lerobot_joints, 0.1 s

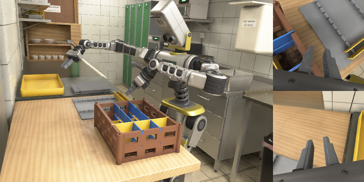R joints 125 76 -120 87 -79 44 -4, 573 -447 228, 75 16 -64, 21 -98 0, 20. L joints 87 45 -82 126 -104 58 27, 407 21 163, 33 -57 -75, -85 -53 3, 20. Torso joints 422. Base. Camera 1075 920 497, -60 -75 -28, -79 61 6
{"right_j1.pos": 124.6, "right_j2.pos": 75.7, "right_j3.pos": -120.1, "right_j4.pos": 86.8, "right_j5.pos": -79.3, "right_j6.pos": 44.1, "right_j7.pos": -4.0, "right_grip.pos": 19, "left_j1.pos": 87.2, "left_j2.pos": 45.1, "left_j3.pos": -81.6, "left_j4.pos": 126.2, "left_j5.pos": -104.0, "left_j6.pos": 58.2, "left_j7.pos": 27.2, "left_grip.pos": 18, "t1.pos": 422.1, "forward.pos": 0.0, "left.pos": 0.0, "turn_left.pos": 0.0}

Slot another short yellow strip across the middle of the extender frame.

{"right_j1.pos": 124.6, "right_j2.pos": 75.7, "right_j3.pos": -120.2, "right_j4.pos": 86.9, "right_j5.pos": -79.2, "right_j6.pos": 43.9, "right_j7.pos": -4.1, "right_grip.pos": 19, "left_j1.pos": 86.2, "left_j2.pos": 37.8, "left_j3.pos": -81.4, "left_j4.pos": 123.6, "left_j5.pos": -101.8, "left_j6.pos": 56.7, "left_j7.pos": 21.8, "left_grip.pos": 18, "t1.pos": 422.4, "forward.pos": 0.1, "left.pos": 0.0, "turn_left.pos": 0.0}
